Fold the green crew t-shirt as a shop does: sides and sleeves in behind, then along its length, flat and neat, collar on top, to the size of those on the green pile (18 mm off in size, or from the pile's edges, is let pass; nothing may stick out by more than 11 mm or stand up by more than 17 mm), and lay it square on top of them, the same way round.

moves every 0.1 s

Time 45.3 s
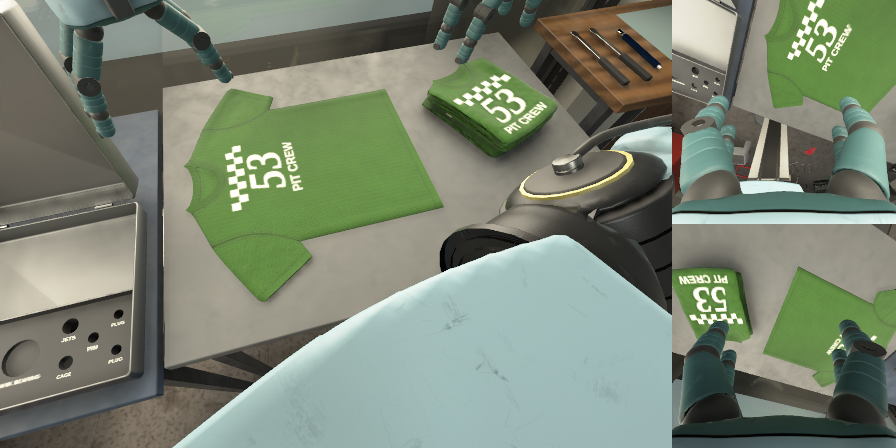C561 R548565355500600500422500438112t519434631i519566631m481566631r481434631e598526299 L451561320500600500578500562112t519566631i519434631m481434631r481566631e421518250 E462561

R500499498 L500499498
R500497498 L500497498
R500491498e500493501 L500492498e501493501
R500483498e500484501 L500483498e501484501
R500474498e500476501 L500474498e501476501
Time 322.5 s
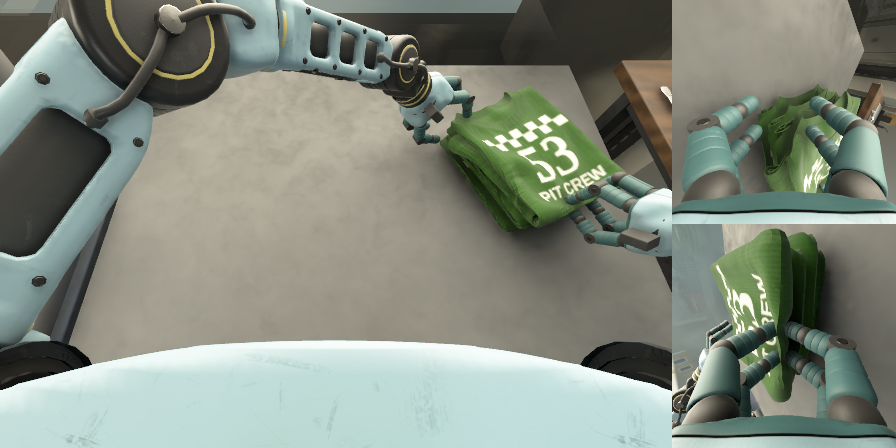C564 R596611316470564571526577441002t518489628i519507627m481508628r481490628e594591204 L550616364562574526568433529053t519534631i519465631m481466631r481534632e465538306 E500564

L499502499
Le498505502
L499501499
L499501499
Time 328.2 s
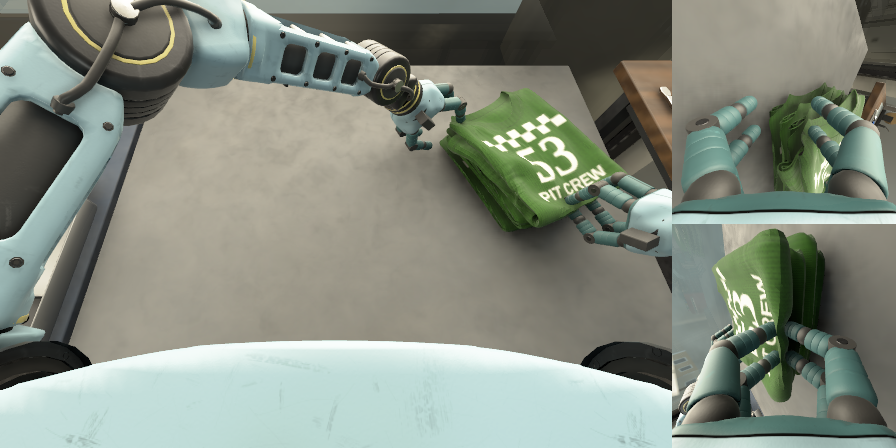C564 R596611316470564571526577441002t518489628i519507627m481508628r481490628e594592204 L547618362562574527568433529055t519536631i519464631m481464631r481536631e457541309 E500564

L498491498r500491500
L498490499r500494500
L498489499r500497500
R499499499 L498489499r500503500
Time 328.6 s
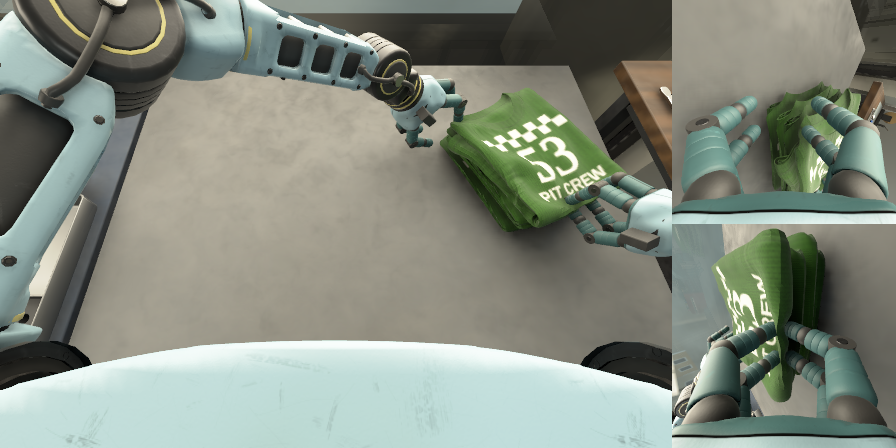C564 R596611316470564571526577441002t518489628i519507627m481508628r481490628e594591204 L547615362562574526568433529055t519536631i519464631m481464631r481529631e457539309 E500564

R499498500 L497489497500500499500r500506500
R499496500 L496489496501500498500r500506500
R498493502 L494488495501500496500
R498490503 L491488494502500496500
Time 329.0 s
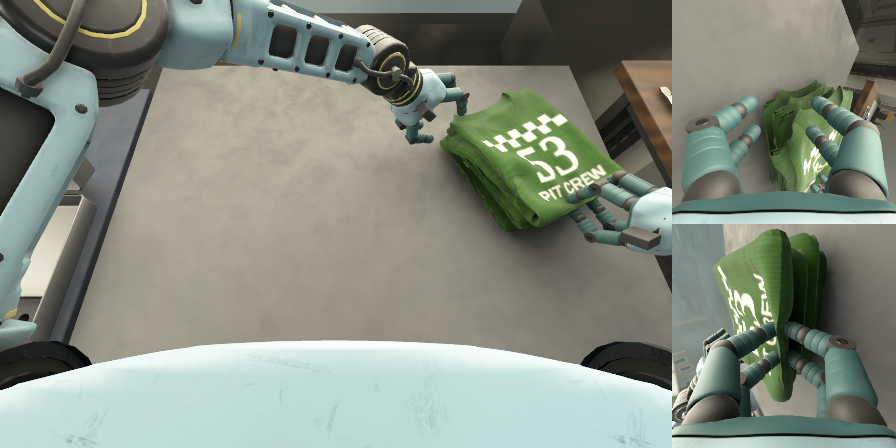C564 R596610316470564571526577441002t518489628i519507627m481508628r481490628e595591204 L546612361563573527567432529055t519536631i519464631m481464631r481534631e455535309 E500564

R497487504 L489489493502500496500
R497486504 L487489492502500496500t500499500i500501500m500501500
R497485505500500501500 L486489491501500496500
R497485505 L485489490501500496500i500502500m500502500r500498500
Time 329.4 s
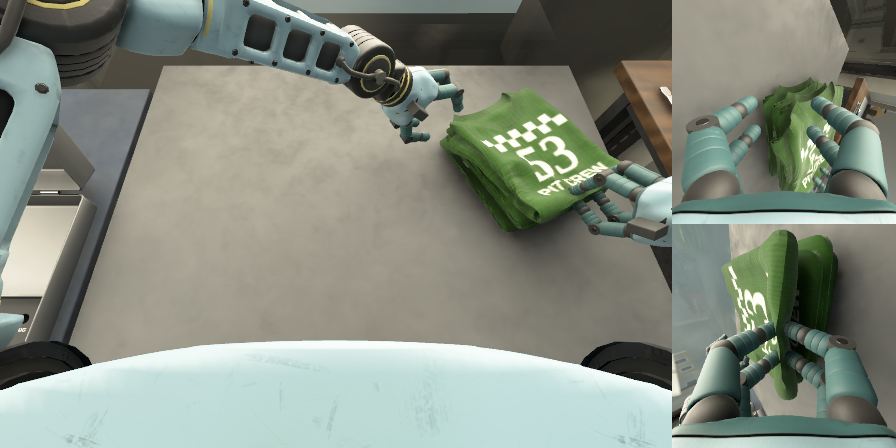C564 R595606318470564571526577441002t518489628i519507627m481508628r481490628e597591206 L542608359566569529564428527055t519535631i519465631m481465631r481535631e450530309 E500564

R496485505 L485489489501500496500i500501500m500501500r500500501
R496486505 L485490488502500496500t500499500i500502500m500502500r500498501
R496486505 L486491489502500496500i500500499m500500499r500500501
R497487506 L486492489502500496500t500499500i500502500m500502500r500498500
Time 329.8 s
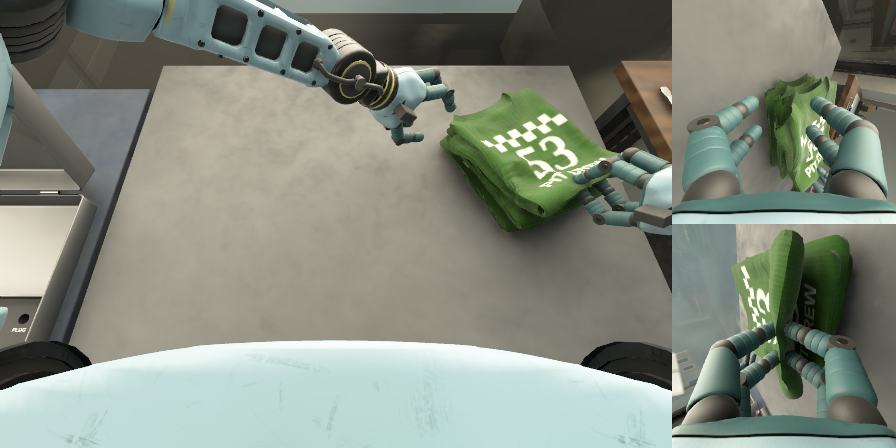C564 R594602320470564571525577441002t518489628i519507627m481508628r481490628e600591209 L538605356569566530560425526052t519535631i519466631m481466631r481534632e445525308 E500564

R497487506 L488493490501501496500i500499500m500499500r500500499
R496487506 L489494491501501496500i500500501m500499500
R496486506 L490495492501500496500m500499500
R495486507 L491496492502500496500i500501500m500501500
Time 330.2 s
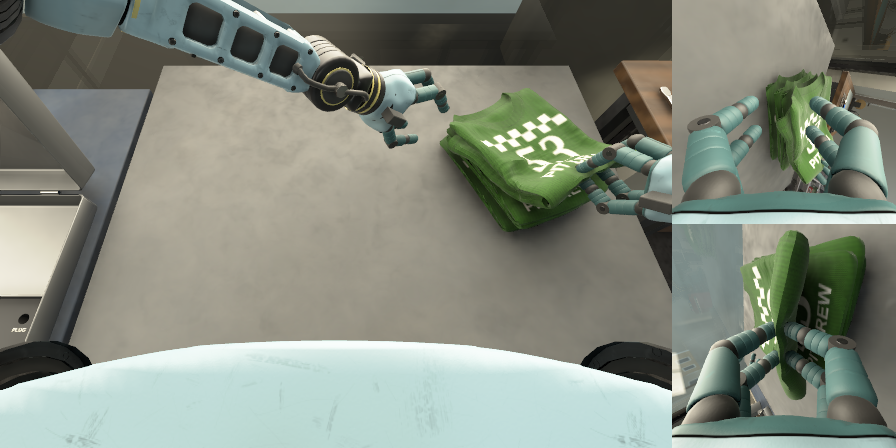C564 R593598322470564570525577441002t518489628i519507627m481508628r481490628e603590212 L534603353572562531557422525052t519534631i519466632m481466631r481534631e441522307 E500564

R496486507 L492497491502500496500m500501500
R495486507 L493498491502500495500t500499500i500502499m500502500r500499500
R495487508 L493498490502500495500i500500499m500501500
R495487508 L493497491502500495500i500502500m500502500
